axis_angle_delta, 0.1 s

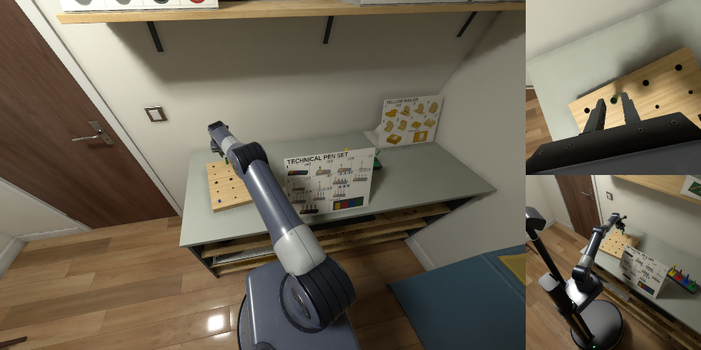R 768 229 925, 32 -1 -95, -4 -100 0, 30. Base. Head -9 49. Camera 19 142 1598, 64 -11 -76, -16 -99 0

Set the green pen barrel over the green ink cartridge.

position: 0.0 0.1 -0.7
base: 0.0 0.0 0.0
